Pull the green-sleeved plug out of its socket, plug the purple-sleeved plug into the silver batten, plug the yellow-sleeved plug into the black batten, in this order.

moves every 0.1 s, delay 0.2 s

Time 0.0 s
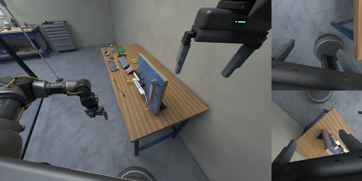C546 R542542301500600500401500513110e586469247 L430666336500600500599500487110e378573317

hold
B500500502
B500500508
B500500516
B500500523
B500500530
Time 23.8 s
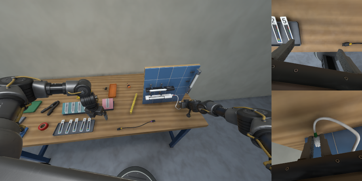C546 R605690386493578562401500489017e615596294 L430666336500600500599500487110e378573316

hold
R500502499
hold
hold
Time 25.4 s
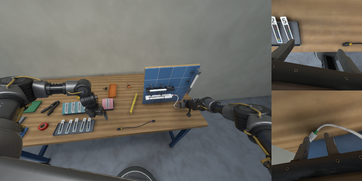C546 R605688381495582558401501490038e620591293 L430666336500600500599500487110e378573316

R486466455495488499500e535465478
R470473461493480498500e519468491
R457482470490472496500e501474507
R449491479489468495500e486482520
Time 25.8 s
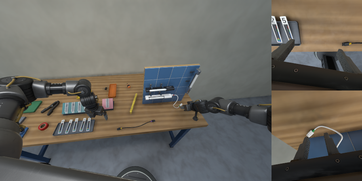C545 R600675364488584552403501475038e633578285 L430666336500600500599500487110e378573317

R447495484489466494500e476483528
R447497485489466493500e468484533
R448496485490466492500e463484534
R450496485491466491500e457484535
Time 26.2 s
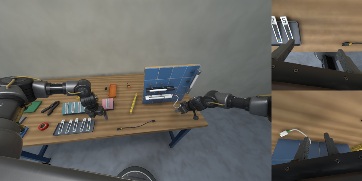C546 R579672356476592531424502435038e626571294 L430666336500600500599500487110e378573316

R450496486493466490500
R451496487494467489500
R451495487495467488500
R453496487497467487500
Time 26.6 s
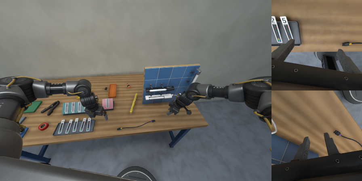C546 R559671351480597510463502407038e607565308 L430666336500600500599500487110e378573317

R454496488498467488500e442495521
R457504489499470489500
R464513491499475491500
R477521494500483494500
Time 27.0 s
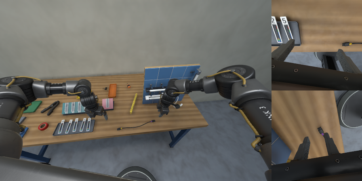C546 R541670346494600501508501400038e584562317 L430666336500600500599500487110e378573317

R489525498500492497500e482525500
R499523500e495526498
R502519499
R501510500
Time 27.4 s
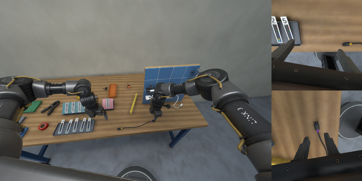C546 R534679344500600500524500403038e574571318 L430666336500600500599500487110e378573316

R500504499
R499500500
hold
hold
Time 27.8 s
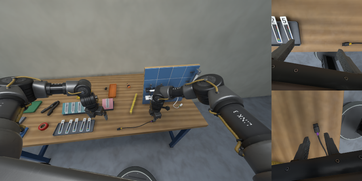C546 R535682344500600500523500403038e574573317 L430667336500600500599500487110e378573317

hold
hold
R501500500
hold
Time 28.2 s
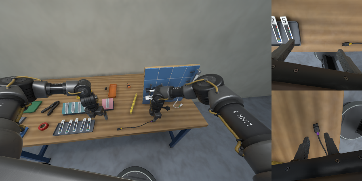C546 R534682344500600500523500403038e573573317 L430666336500600500599500487110e378573316

hold
hold
R501506500500500500494
R500514500
R500522499
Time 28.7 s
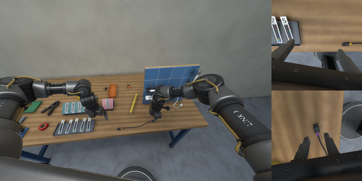C546 R535682344500600500523500403038e574574317 L430666336500600500599500487110e378573316

R499525499
R500523500e496524495
R500518500500500500500e498520495
R501512499
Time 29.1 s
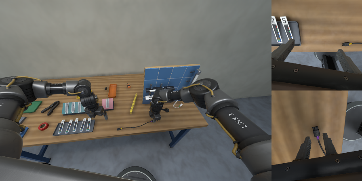C546 R535691344500600500523500403032e571582316 L430666336500600500599500487110e378573316

R500508499
hold
hold
hold
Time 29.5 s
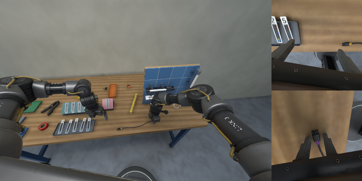C546 R535696344500600500523500403032e570585315 L430666336500600500599500487110e378573317

R500500500500500500468
hold
hold
hold
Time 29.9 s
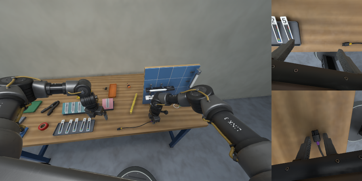C546 R535696344500600500523500403022e570585315 L430666336500600500599500487110e378573317

hold
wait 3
R500487500
R501474500500499500500
R502459503504495498500
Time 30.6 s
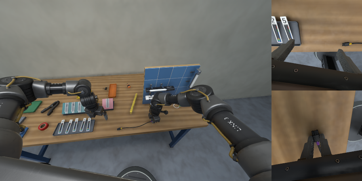C546 R535696344500600500523500403017e571584315 L430666336500600500599500487110e378573316

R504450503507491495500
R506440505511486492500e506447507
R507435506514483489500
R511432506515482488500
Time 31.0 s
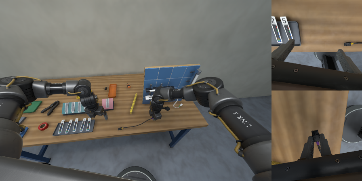C546 R536678345504600508532506405017e576568318 L430666336500600500599500487110e378573316

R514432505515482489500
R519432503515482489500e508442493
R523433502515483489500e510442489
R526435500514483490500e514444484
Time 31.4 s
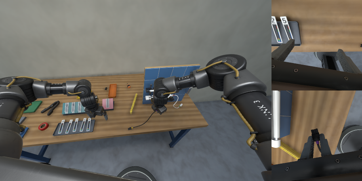C546 R541651348514594531556518419017e579545317 L430667336500600500599500487110e378574316

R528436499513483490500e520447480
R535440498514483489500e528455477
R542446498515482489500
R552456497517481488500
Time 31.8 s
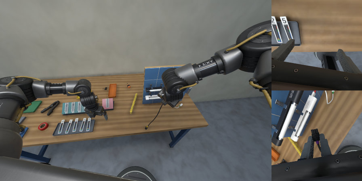C546 R551623348516583553577523440017e587523309 L430666336500600500599500487110e378573317

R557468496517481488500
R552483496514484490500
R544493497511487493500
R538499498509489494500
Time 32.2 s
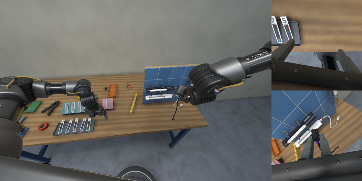C546 R572607346512566574593519468017e613520296 L430666336500600500599500487110e378573317

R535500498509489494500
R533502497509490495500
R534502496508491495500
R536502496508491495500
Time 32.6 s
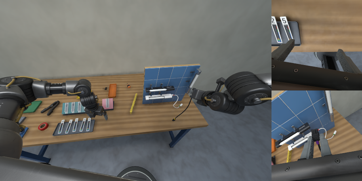C546 R587606345505556583598513485017e644542271 L430666336500600500599500487110e378573316

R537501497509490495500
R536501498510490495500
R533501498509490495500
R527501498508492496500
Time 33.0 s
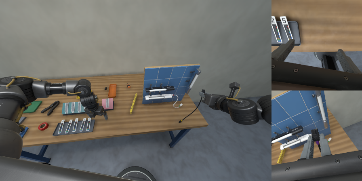C546 R601608344498547588600507499017e656560242 L430666336500600500599500487110e378573317

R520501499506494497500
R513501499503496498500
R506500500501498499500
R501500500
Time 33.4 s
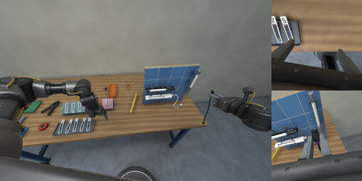C546 R611608343491538592600501509017e658562231 L430666336500600500599500487110e378573317

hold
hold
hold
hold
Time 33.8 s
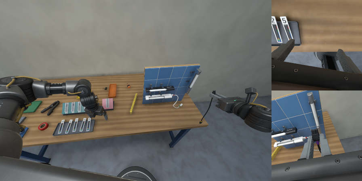C546 R612608343490538592599500510017e658562231 L430666336500600500599500487110e378573317

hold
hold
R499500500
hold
